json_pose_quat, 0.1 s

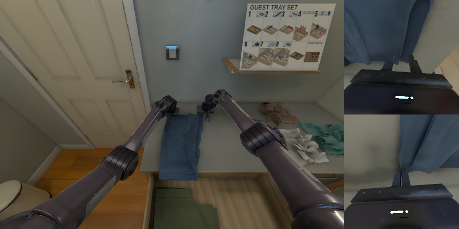R 765 -223 827, 43 0 -90, 0 100 0, 2. L 719 4 842, 40 -5 -92, 14 99 0, 40. Base. Head 0 43. Camera 141 -1 1414, 73 0 -69, 0 -100 0
{"right": {"position": [0.765, -0.223, 0.827], "rotation": [0.222, -0.001, 0.975, -0.002], "gripper": 0.002}, "left": {"position": [0.719, 0.004, 0.842], "rotation": [0.203, 0.070, 0.977, -0.013], "gripper": 0.040}, "base": [0.000, 0.000, 0.000], "head": [0.001, 0.750]}

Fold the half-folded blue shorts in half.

{"right": {"rotation": [0.222, -0.001, 0.975, -0.003], "gripper": 0.000}, "left": {"position": [0.718, 0.005, 0.842]}}
